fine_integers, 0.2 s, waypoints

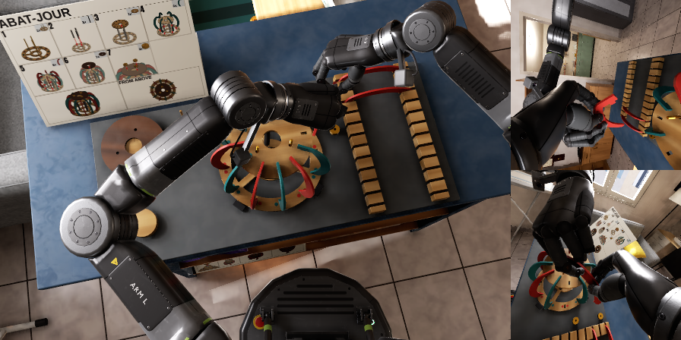R 541 50 298, -23 15 -96, 30 95 8, 7, tips 15 35 125, 23 58 125, 6 56 125, -10 43 56, -22 42 51. L 496 66 321, 53 -33 -78, 39 91 -13, 0, tips 15 -38 124, 25 -52 126, 6 -53 125, -10 -41 59, -21 -40 53. Base. Camera 138 190 1165, 27 1 -96, 0 -100 -1
54074,4968,29763,-4162,-28510,-1740,660,1525,3527,12467,2316,5756,12536,599,5618,12512,-1036,4322,5578,-2208,4167,5070,49615,6570,32088,4404,24490,-3292,0,1477,-3755,12439,2489,-5181,12554,633,-5274,12544,-960,-4083,5855,-2137,-4045,5316,0,0,0

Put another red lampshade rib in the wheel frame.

54468,4767,31267,-4216,-28488,-1804,1565,1536,3134,12467,2323,6231,12540,600,6129,12512,-1034,4161,5987,-2161,4008,5378,49679,6613,32081,4349,24501,-3280,0,1664,-5493,11797,2183,-4249,12170,538,-4306,12057,-964,-4126,5749,-2128,-4116,5176,13,3,-4
